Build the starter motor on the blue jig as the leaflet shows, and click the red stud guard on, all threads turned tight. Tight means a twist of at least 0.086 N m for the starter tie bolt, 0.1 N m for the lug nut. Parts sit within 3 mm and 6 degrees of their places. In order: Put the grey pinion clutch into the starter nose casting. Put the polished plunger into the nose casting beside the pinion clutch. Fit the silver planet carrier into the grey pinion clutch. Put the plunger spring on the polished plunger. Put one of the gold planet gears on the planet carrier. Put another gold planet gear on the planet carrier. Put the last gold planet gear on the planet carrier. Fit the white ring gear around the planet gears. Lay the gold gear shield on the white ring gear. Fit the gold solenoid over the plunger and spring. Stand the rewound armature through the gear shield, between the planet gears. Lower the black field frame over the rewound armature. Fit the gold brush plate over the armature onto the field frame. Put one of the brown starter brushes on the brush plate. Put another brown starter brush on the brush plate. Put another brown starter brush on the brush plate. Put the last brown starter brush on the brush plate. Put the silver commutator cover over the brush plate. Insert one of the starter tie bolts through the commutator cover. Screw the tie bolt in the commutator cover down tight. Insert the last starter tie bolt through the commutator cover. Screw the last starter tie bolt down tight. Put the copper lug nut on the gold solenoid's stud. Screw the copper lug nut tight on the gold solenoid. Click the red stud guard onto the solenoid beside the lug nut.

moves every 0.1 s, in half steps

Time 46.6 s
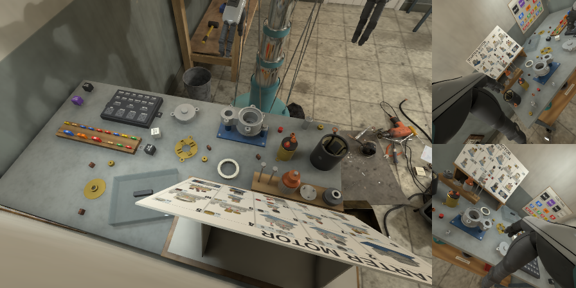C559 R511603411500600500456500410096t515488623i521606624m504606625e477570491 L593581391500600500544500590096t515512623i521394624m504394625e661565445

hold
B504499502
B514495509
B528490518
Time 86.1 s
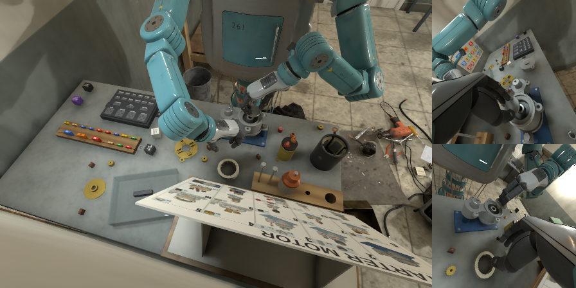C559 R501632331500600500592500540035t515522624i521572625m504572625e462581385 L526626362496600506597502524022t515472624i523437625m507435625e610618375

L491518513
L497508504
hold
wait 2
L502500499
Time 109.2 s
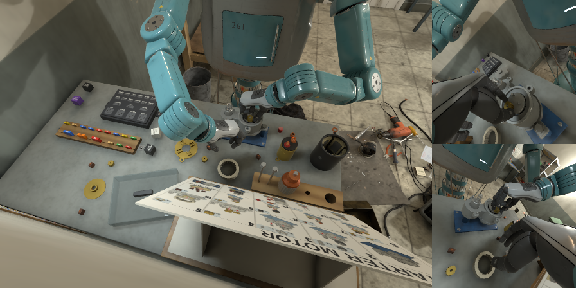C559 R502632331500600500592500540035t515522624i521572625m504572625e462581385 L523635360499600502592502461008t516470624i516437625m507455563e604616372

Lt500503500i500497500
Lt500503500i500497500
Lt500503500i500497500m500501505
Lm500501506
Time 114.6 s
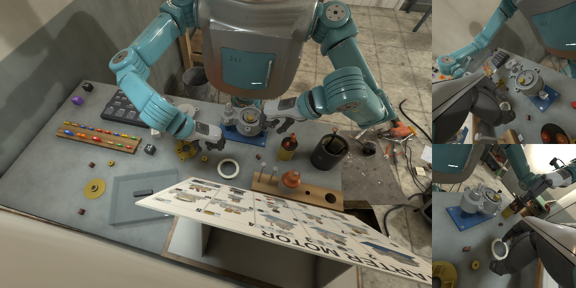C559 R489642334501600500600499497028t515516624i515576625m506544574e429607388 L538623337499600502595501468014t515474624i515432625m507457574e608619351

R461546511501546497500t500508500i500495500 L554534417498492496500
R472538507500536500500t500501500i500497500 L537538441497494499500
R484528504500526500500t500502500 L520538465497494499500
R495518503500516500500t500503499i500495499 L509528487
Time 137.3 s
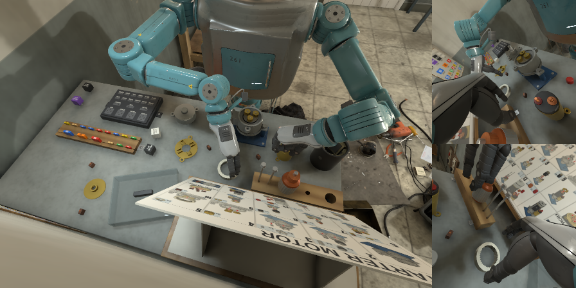C559 R505645327500600500523500403088t515495625i524598626m506598625e434596384 L545632325501600500596500472014t515474624i515432625m507457574e613621353

R495528489
R498512496500500500500
R500502500
hold
hold
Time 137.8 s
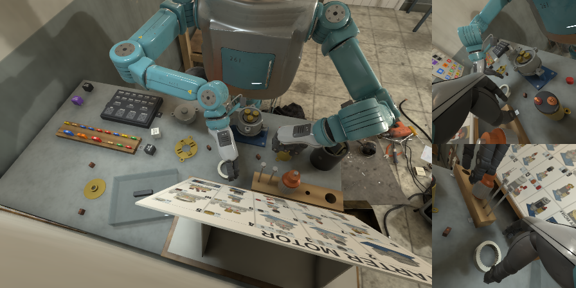C559 R505648326500600500524500403088t515495625i524598626m506598625e434598384 L545631326501600500596500472014t515474624i515432625m507457574e612621353

R500508500
R501516502
R501528502e500510500
R501534502t500502500i500498500m500498500e500512500
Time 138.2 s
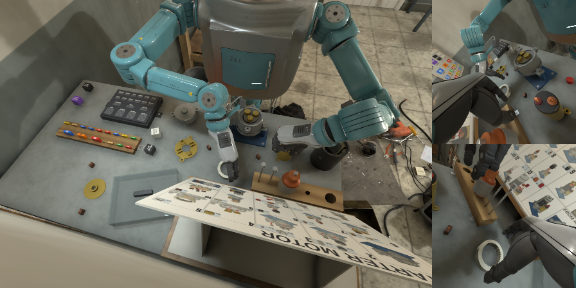C559 R505651326500600500524500403088t515495625i524598626m506598625e434600384 L545632326501600500596500472014t515474624i515432625m507457574e612621353

R500536500t500504500i500496500m500496500e501518502
R500536500499500498500m500496500e501520502
R500528500i500499500m500499500
R500520500t500507501i500497501m500496500
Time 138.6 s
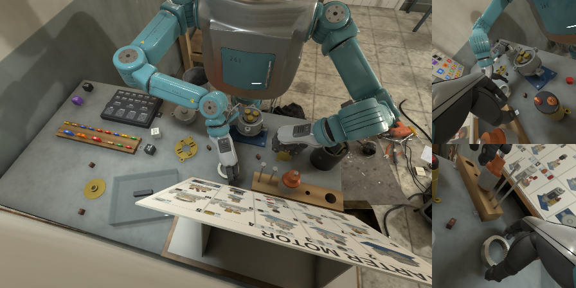C559 R505658326500600500524500403080t515499625i524594626m506595625e434603384 L545632326501600500596500472014t515474624i515432625m507457574e612621353

R500510500t501500500i501500500m500499500
Rt500504500i500498500m500497500
Rt500498499i500501499m500501500
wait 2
Rt500505500i500495500m500495500
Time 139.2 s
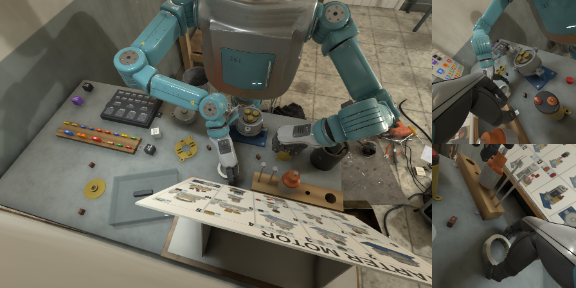C559 R505660326500600500524500403078t515501624i524594625m506593625e434604384 L545632326501600500596500472014t515474624i515432625m507457574e612621353

Ri500494500m500495500
Rt500505500i500494500m500495500
Rt500505500i500494500m500495500
Rt500499500i500499500m500495500
Rt500502500i500498500m500499500
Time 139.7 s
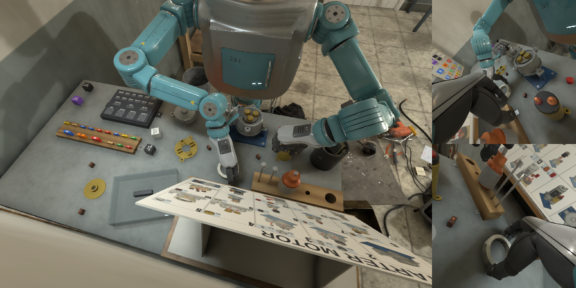C559 R505660326500600500524500403068t515504624i524587625m506587626e434604384 L545632326501600500596500472014t515474624i515432625m507457574e612621353

Rt500510500i500496500m500498499
Rt501517500i499493500m500495499
R500490500t501518499i499492500m500493499
R500476500t501517499i499490500m500491499
R502450504
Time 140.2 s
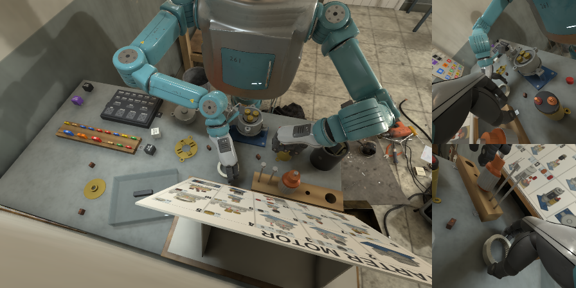C559 R505656326500600500524500403065t515507624i524587625m506587625e434603384 L545632326501600500596500472014t515474624i515432625m507457574e612621353

R506424508
R513402521500498500500m500492499e499444498
R519394537e502434499
R529398557
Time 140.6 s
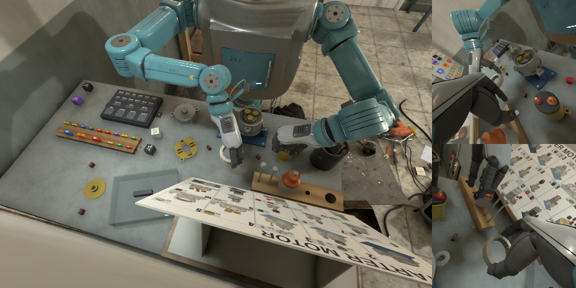C559 R508636332501600499524499403065t515507624i524586625m506587625e433593384 L545632326501600500596500472014t515474624i515432625m507457574e612621353

R538410575
R547430588501498502500
R553452601e531458491
R553478601502498499500e535468489
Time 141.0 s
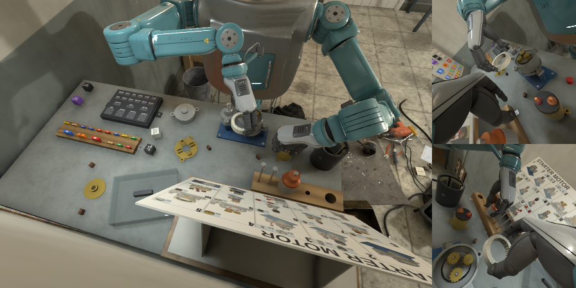C559 R516624348500600499525499403065t515507624i524586625m506587625e437583383 L545632326501600500596500472014t515474624i515432625m507457574e612621353

R546502591e537482488
R534520568
R521528541
R510528520
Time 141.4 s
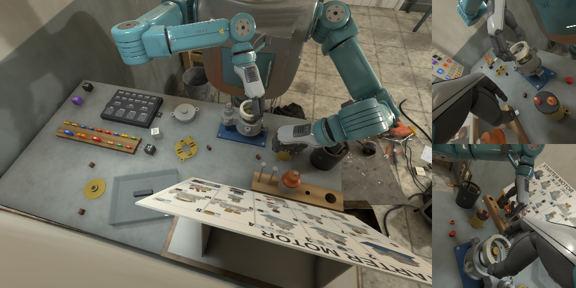C559 R524627363501600500525500403065t515507624i524586625m506587625e443581381 L545632326501600500596500472014t515474624i515432625m507457574e612621353

hold
hold
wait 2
R500502500
R502504499
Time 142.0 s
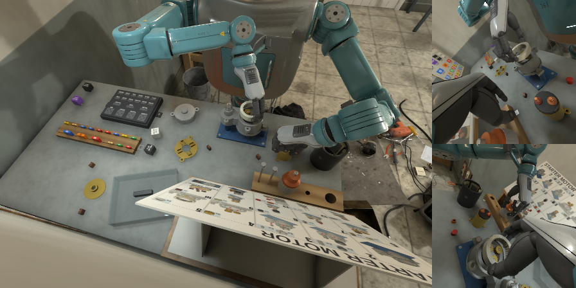C559 R524629363501600500526500403065t515507624i524586625m506587625e444582380 L545632326501600500596500472014t515474624i515432625m507457574e612621353

R502506499501500497500
R500506500
R498506501
R500506500
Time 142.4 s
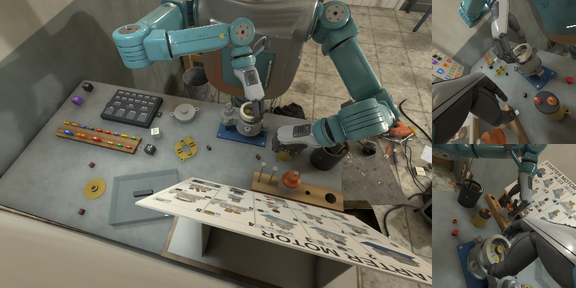C559 R524630363502600501526500403065t515507624i524586625m506587625e443584380 L545632326501600500596500472014t515474624i515432625m507457574e612621353

R500506500
R500506500
R500508500
R500510500
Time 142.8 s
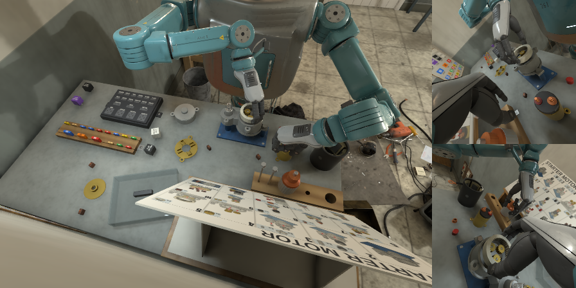C559 R524631363502600501526500403065t515507624i524586625m506587625e443584380 L545632326501600500596500472014t515474624i515432625m507457574e612621353

R500512500
R500510500
R500508500
R500508500
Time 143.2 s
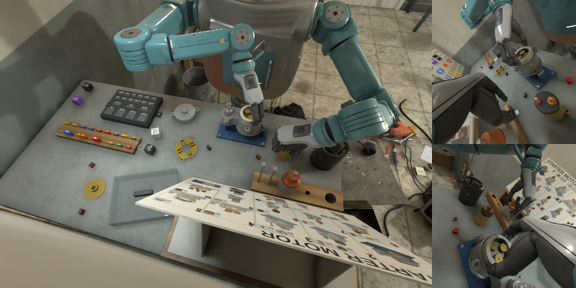C559 R524633363502600501525500403065t515507624i524586625m506587625e443586380 L545632326501600500596500472014t515474624i515432625m507457574e612621353

R500508500
R500506500
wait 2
Rt501513500i499493500m500494500
Rt500504500i500498500m500498500
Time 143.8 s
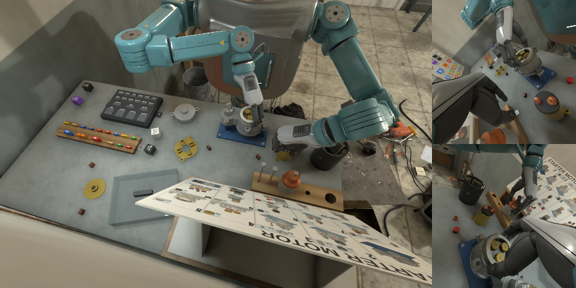C559 R524635363502600500526500403067t515505624i524587625m506588625e443587380 L545632326501600500596500472014t515474624i515432625m507457574e612621353

Rt500499500i500501500m500501500
Rt500499500i500501500m500501500
Rt500499500i500502500m500502500
Rt500498500i500503500m500503500
Rt500495500i500506500m500506500
Rt500494500i500506500m500506500
hold
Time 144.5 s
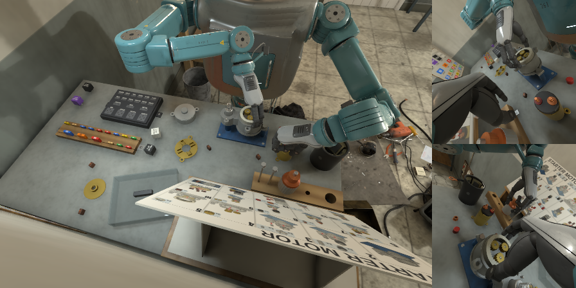C559 R524635363502600501526500403080t515499624i524594625m506594625e443587380 L545632326501600500596500472014t515474624i515432625m507457574e612621353

hold
hold
R500492500
R500482500
R500470500
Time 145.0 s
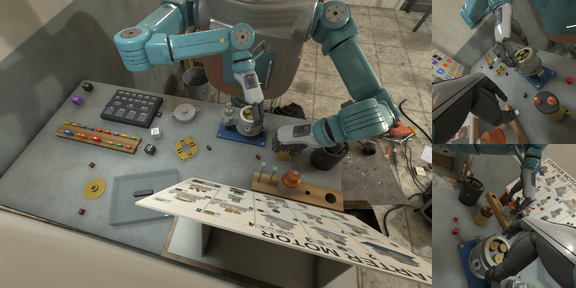C559 R524632363502600501526500403082t515498624i524595625m506595625e443586380 L545632326501600500596500472014t515474624i515432625m507457574e612621353

R500464500
R500468500
R500478500
R500488500
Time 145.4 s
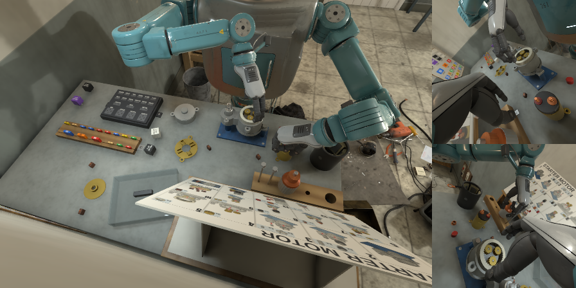C559 R524626363502600501526500403082t515498624i524595625m506595625e444582381 L545632326501600500596500472014t515474624i515432625m507457574e613621353

hold
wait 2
Ri499501500m500499500
Rt500498500i497504500m499486498
Rt500494500i494507500m499461482
